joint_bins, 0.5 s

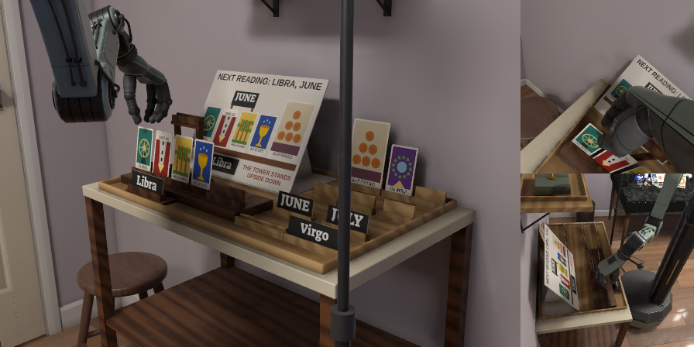R joints -77 27 89 -22 -91 40, 284 607 1001, -6 -1 -100, 85 52 -6, 17, tips 19 38 149, 27 74 150, 5 74 149, -16 75 145. Torso joints 747. Base. Camera 93 -927 1272, 30 91 -27, 95 -32 -3

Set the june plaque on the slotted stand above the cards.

159 102 194 147 97 95 40 128 128 128 128 128 128 128 128 128 128 128 128 128 128 128 128
